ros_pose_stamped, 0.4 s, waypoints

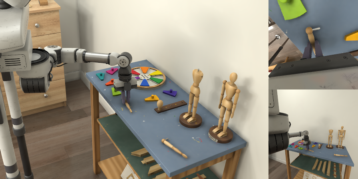R 655 192 17, 2 -16 -99, 99 13 0, 12. Base. Camera 360 -1217 993, 20 82 -53, 98 -21 4
pose: {position: {x: 0.6548, y: 0.1919, z: 0.0166}, orientation: {x: 0.656, y: 0.750, z: -0.054, w: 0.063}}
gripper: {position: 0.0125}
base: {forward: 0.0000, left: 0.0000, turn_left: 0.000}

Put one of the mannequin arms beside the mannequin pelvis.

pose: {position: {x: 0.6607, y: 0.1898, z: 0.0558}, orientation: {x: 0.693, y: 0.718, z: -0.011, w: 0.056}}
gripper: {position: 0.0000}
